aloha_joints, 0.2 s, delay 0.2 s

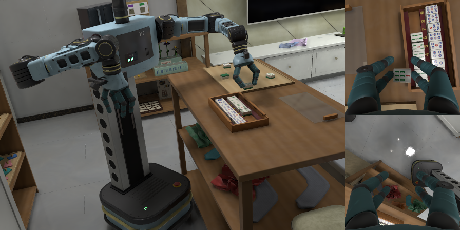R joints 92 83 -77 124 -82 102 41, 373 -329 188, 0 0 -100, -100 -1 0, 56, tips 19 -36 131, 19 36 131, -19 36 131, -19 -36 131. L joints 76 68 -78 110 80 -67 90, 523 256 109, 36 -21 -91, -66 -75 -9, 33, tips 18 24 131, 19 -25 131, -19 -27 132, -19 26 132. Torso joints 605. Base. Camera 1272 -964 648, -65 64 -42, 73 67 -11
[1.321, 1.194, -1.354, 1.925, 1.389, -1.164, 1.567, 0.29, 0.018, 0.024, 0.131, 0.019, -0.025, 0.131, -0.019, -0.027, 0.132, -0.019, 0.026, 0.132, 1.607, 1.454, -1.350, 2.163, -1.425, 1.775, 0.711, 0.50, 0.019, -0.036, 0.131, 0.019, 0.036, 0.131, -0.019, 0.036, 0.131, -0.019, -0.036, 0.131, 0.605, 0.000, 0.000, 0.000]

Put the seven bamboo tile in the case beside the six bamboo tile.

[1.379, 0.715, -1.442, 1.642, 1.135, -1.214, 1.875, 0.30, 0.018, 0.024, 0.131, 0.019, -0.025, 0.131, -0.019, -0.020, 0.131, -0.019, 0.020, 0.131, 1.610, 1.455, -1.348, 2.164, -1.421, 1.777, 0.711, 0.50, 0.019, -0.036, 0.131, 0.019, 0.035, 0.131, -0.019, 0.036, 0.131, -0.019, -0.036, 0.131, 0.604, 0.000, 0.000, 0.000]
